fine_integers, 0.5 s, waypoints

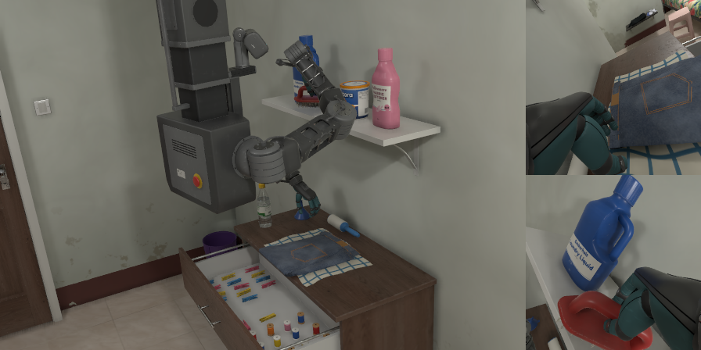R 576 135 678, 18 9 -98, 92 32 20, 2, tips 15 35 124, 21 54 126, 4 50 123, -12 50 121. L 583 231 127, 0 3 -100, -22 98 3, 42, tips 15 -18 124, 21 -75 125, 4 -75 125, -13 -76 122. Base. Camera -825 -1423 1094, 55 76 -34, 79 -61 -9
57555,13471,67785,17511,24780,2730,214,1486,3510,12412,2067,5415,12601,407,5034,12295,-1201,5036,12127,58280,23092,12676,3415,-31219,-418,4215,1456,-1799,12435,2146,-7511,12489,411,-7517,12524,-1252,-7558,12180,0,0,0

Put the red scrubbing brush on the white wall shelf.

62921,11519,66082,18407,24383,2113,0,1735,5036,11944,1976,4016,12059,408,5051,12310,-1171,4842,12053,58276,23103,12661,3415,-31214,-420,4216,1468,-1788,12436,2143,-7518,12486,416,-7572,12522,-1249,-7565,12177,3,-22,1
